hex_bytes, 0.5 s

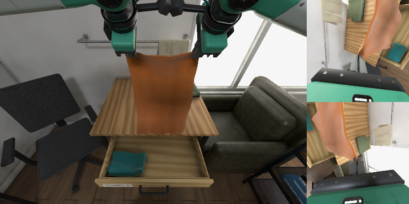R 134 132 384, 0 76 65, 0 -65 76, 3. L -66 131 384, 0 77 64, -1 64 -77, 4. Base. Head 0 41. Camera 1452, 0 66 75, 100 0 0

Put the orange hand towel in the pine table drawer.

82081381E800800800FFF7E07F681F800800800F367747A6803800800
